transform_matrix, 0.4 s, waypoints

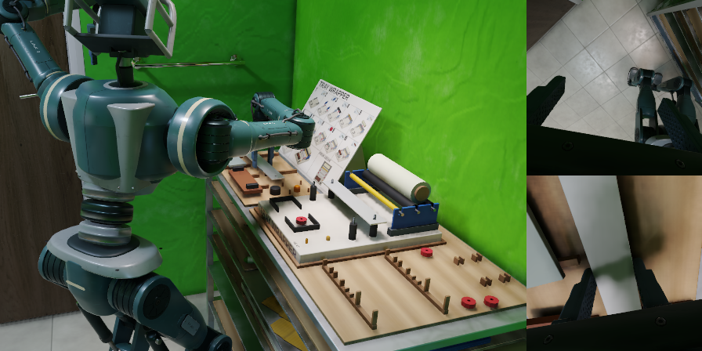R 550 -69 26, -1 0 -100, 80 -60 0, 43. L 357 412 328, 0 0 -100, 0 -100 0, 110. Base. Camera -857 -905 640, 80 47 -37, 52 -86 3
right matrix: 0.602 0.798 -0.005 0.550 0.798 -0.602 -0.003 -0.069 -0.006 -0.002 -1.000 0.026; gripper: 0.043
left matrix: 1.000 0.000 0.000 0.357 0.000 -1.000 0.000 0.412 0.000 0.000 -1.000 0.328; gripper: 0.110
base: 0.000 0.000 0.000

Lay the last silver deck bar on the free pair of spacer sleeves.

right matrix: 0.603 0.798 -0.005 0.536 0.798 -0.603 -0.003 -0.089 -0.005 -0.002 -1.000 0.084; gripper: 0.032
left matrix: 1.000 0.000 0.000 0.356 0.000 -1.000 0.000 0.412 0.000 0.000 -1.000 0.328
